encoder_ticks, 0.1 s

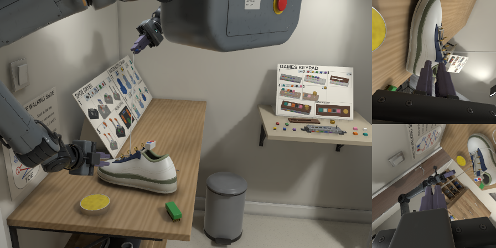R joints 72 40 -72 74 -71 40 133, 542 -120 431, -18 83 -53, -21 -56 -80, 5. L joints 45 61 -118 100 20 19 -39, 314 166 156, 30 -84 -45, 32 -36 88, 12. Torso joints 644. Base. Camera -542 642 648, 68 -64 -36, -68 -73 3
2870,2506,1225,2885,1244,2504,3566,5,2555,2742,709,3190,2271,2260,1606,12,644,0,0,2048

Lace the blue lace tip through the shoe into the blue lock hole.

2871,2507,1225,2884,1244,2505,3566,2,2555,2741,710,3190,2271,2260,1606,12,644,0,0,2048
